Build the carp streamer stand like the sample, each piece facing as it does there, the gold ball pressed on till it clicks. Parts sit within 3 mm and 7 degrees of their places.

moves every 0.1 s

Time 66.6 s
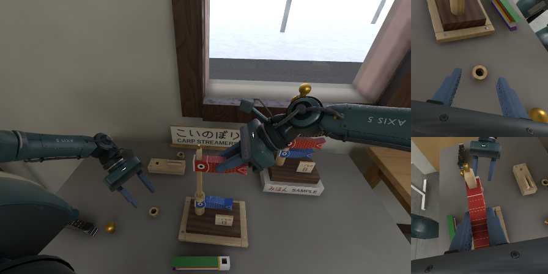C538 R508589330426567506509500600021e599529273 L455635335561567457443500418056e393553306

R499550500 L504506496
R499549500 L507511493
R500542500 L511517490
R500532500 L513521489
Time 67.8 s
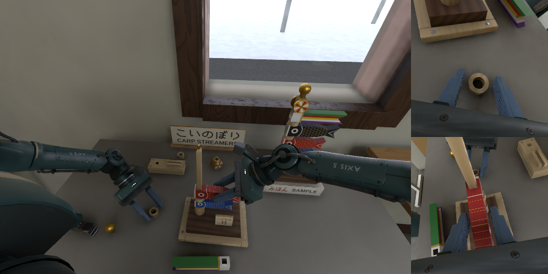C538 R508615329426567506509500600037e596548275 L461646330561567457443500418042e396558308

L500500500500500500460
L500500500500500500463
hold
R501499500 L500499500
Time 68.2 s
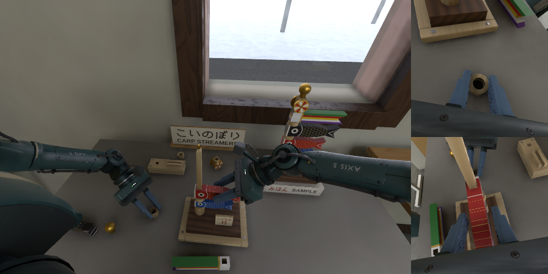C538 R508615329426567506509500600037e596548275 L461646330561567457443500418027e396558308

R505495500 L500491500
R510489498 L500481500
R517481495499500498500 L502469501
R518474490499499493511 L506459501
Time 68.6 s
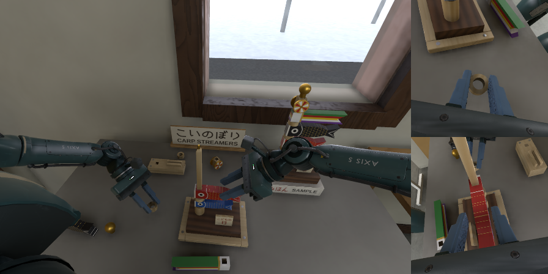C538 R513608328428569506509500600037e600544273 L462636330561567458443500418027e393554306

R503472480499498483500 L512451501500501499500
R485476469498497473500e461418510 L518446502
R475488463497496467500e433417511 L521443503
R475501462498497467500e419435507 L524442503
